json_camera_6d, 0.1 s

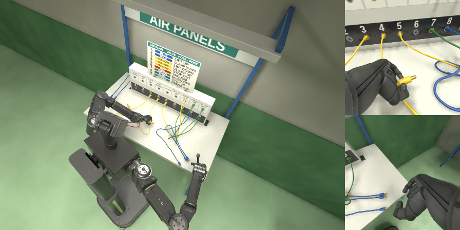R 153 326 1223, -47 3 88, 86 25 45, 14, tips 14 21 90, 14 58 91, 5 37 62, -9 34 56, -18 33 50. L -189 70 1627, 43 69 58, -25 71 -66, 2, tips 14 -28 90, 15 -49 91, 6 -37 57, -8 -34 50, -18 -33 46. Base. Camera 2212, 10 -58 -81
{"right": {"position": [0.153, 0.326, 1.223], "rotation": [0.209, -0.967, 0.147, 0.859, 0.253, 0.446], "gripper": 0.014, "thumb": [0.014, 0.021, 0.090], "index": [0.014, 0.058, 0.091], "middle": [0.005, 0.037, 0.062], "ring": [-0.009, 0.034, 0.056], "little": [-0.018, 0.033, 0.050]}, "left": {"position": [-0.189, 0.070, 1.627], "rotation": [0.866, -0.138, -0.480, -0.250, 0.712, -0.656], "gripper": 0.002, "thumb": [0.014, -0.028, 0.090], "index": [0.015, -0.049, 0.091], "middle": [0.006, -0.037, 0.057], "ring": [-0.008, -0.034, 0.050], "little": [-0.018, -0.033, 0.046]}, "base": [0.000, 0.000, 0.000]}

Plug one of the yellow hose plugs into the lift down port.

{"right": {"position": [0.153, 0.326, 1.224], "rotation": [0.208, -0.967, 0.148, 0.859, 0.253, 0.445], "gripper": 0.014, "thumb": [0.014, 0.020, 0.091], "index": [0.014, 0.058, 0.092], "middle": [0.005, 0.037, 0.062], "ring": [-0.009, 0.034, 0.055], "little": [-0.018, 0.033, 0.050]}, "left": {"position": [-0.187, 0.063, 1.617], "rotation": [0.866, -0.138, -0.481, -0.252, 0.710, -0.657], "gripper": 0.000, "thumb": [0.017, -0.050, 0.077], "index": [0.020, -0.029, 0.077], "middle": [0.006, -0.037, 0.055], "ring": [-0.008, -0.034, 0.049], "little": [-0.017, -0.034, 0.045]}, "base": [0.000, 0.000, 0.000]}
